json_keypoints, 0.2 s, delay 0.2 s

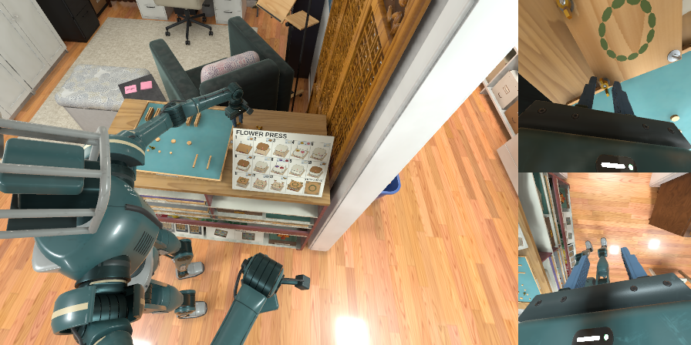R 421 -245 1243, 0 0 -100, -1 -100 0, 58. L 486 599 932, 0 0 -100, -88 -48 0, 29. Base. Camera 388 -328 1952, 12 51 -85, 98 -21 1
{"right": {"points": [420.7, -245.2, 1363.0, 421.5, -205.8, 1243.2, 420.7, -283.7, 1242.9]}, "left": {"points": [486.1, 599.3, 1052.4, 464.6, 587.4, 932.4, 507.9, 610.9, 932.4]}, "base": [0.0, 0.0, 0.000]}

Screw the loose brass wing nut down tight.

{"right": {"points": [420.6, -245.4, 1362.6, 421.4, -206.0, 1242.7, 420.6, -283.9, 1242.4]}, "left": {"points": [486.1, 599.2, 1051.8, 469.9, 586.9, 931.8, 502.7, 611.5, 931.8]}, "base": [0.2, -0.1, 0.000]}
